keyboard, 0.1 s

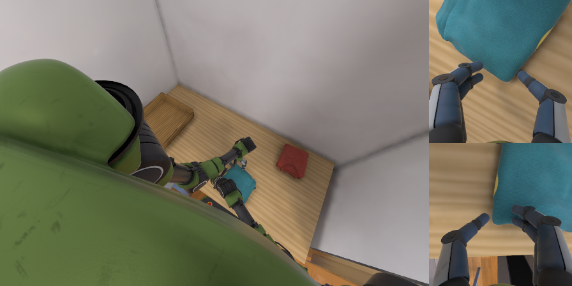R 45 935 208, 21 95 23, 87 -7 -48, 38, tips 0 -28 145, 12 27 146, -12 27 147. L 150 935 306, 17 95 -27, -93 24 29, 59, tips 0 39 145, 12 -38 146, -12 -38 147. Base. Camera 991, 0 89 45, 100 0 0

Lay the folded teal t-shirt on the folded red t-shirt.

R> a1 w1 L> a3 w1 e2
